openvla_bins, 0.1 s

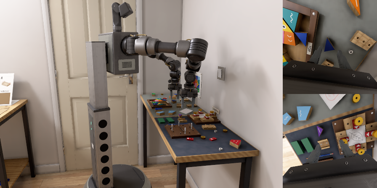R 314 82 1478, 0 94 33, 100 -3 8, 61. L 291 32 1901, 1 97 24, 98 -6 19, 49. Base. Camera 527, -1 -97 -23

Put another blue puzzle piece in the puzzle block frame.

135 132 111 127 136 128 141 128 128 128 128 128 128 115 128 128 128
